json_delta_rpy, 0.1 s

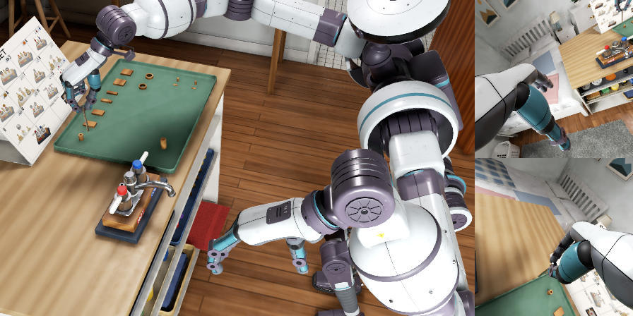R 956 67 1043, 5 3 -100, 83 56 6, 0, tips 21 46 152, 26 73 154, 9 55 79. L 451 679 1229, 1 0 -100, -100 0 -1, 119, tips 21 14 152, 30 -130 154, 6 -130 154. Camera 505 1171 1927, 0 -73 -68, -100 -6 6

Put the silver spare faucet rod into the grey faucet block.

{"right": {"position": {"x": -12.9, "y": 16.2, "z": 6.6}, "rotation": {"roll": -0.1, "pitch": 0.2, "yaw": 0.5}}, "left": {"position": {"x": -0.1, "y": 0.0, "z": 0.0}}}
